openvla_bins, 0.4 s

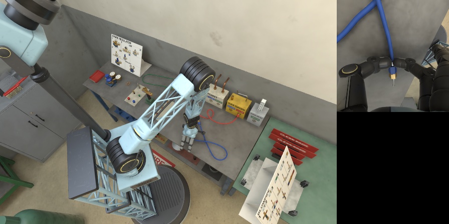R 170 203 1429, 8 63 78, -48 71 -52, 1, tips 0 -15 158, 30 95 176, 0 10 161, -30 101 174. Base. Camera 1344, -15 -53 -84

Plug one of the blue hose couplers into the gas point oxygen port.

120 138 132 129 130 131 0 128 128 128 128 128 128 128 128 128 128 128 128 128 128 128
